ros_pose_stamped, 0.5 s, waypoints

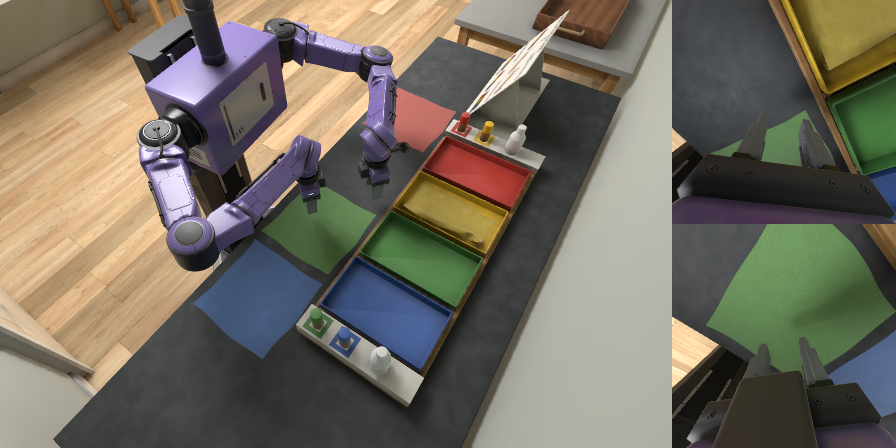R 354 -77 884, -3 4 -100, 70 -71 -5, 42. L 490 57 884, -3 4 -100, 70 -71 -5, 44. Base. Camera 785 -632 1800, -30 48 -83, 87 50 -3
right_pose: {position: {x: 0.3536, y: -0.0770, z: 0.8840}, orientation: {x: -0.925, y: -0.379, z: 0.008, w: 0.025}}
right_gripper: {position: 0.0424}
left_pose: {position: {x: 0.4900, y: 0.0573, z: 0.8843}, orientation: {x: -0.924, y: -0.380, z: 0.006, w: 0.023}}
left_gripper: {position: 0.0439}
base: {forward: 0.0000, left: 0.0000, turn_left: 0.000}

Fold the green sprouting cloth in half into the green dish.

right_pose: {position: {x: 0.3605, y: -0.1342, z: 0.8687}, orientation: {x: -0.834, y: -0.552, z: 0.005, w: 0.005}}
right_gripper: {position: 0.0454}
left_pose: {position: {x: 0.4355, y: 0.0403, z: 0.8692}, orientation: {x: -0.834, y: -0.552, z: 0.003, w: 0.005}}
base: {forward: -0.0002, left: 0.0000, turn_left: 0.000}
